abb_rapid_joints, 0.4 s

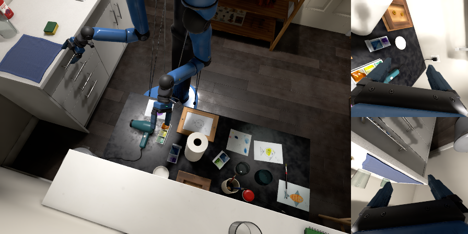R joints 31 -11 121 -4 -60 -26, 461 -457 230, 63 -44 -64, 23 89 -39, 94. L joints 1 -25 139 -25 -71 -94, 412 308 266, 65 40 -65, 75 -19 63, 94. Torso joints 745. Base. Camera 655 618 1244, -31 -26 -91, -68 73 2
T_ROB_R: MoveAbsJ [30.6,-10.6,121.2,-4.0,-60.4,-25.9], vmax, fine, tool0;
T_ROB_R: g_MoveTo 94.0;
T_ROB_L: MoveAbsJ [0.5,-24.6,138.7,-24.9,-70.6,-93.9], vmax, fine, tool0;
T_ROB_L: g_MoveTo 94.0;
Set_torso [745.5];
Set_base [0.0,0.0,0.0];

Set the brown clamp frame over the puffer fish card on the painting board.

T_ROB_R: MoveAbsJ [30.6,-10.7,121.1,-4.0,-60.3,-25.9], vmax, fine, tool0;
T_ROB_L: MoveAbsJ [0.6,-24.7,138.6,-24.9,-70.4,-93.9], vmax, fine, tool0;
Set_torso [706.6];
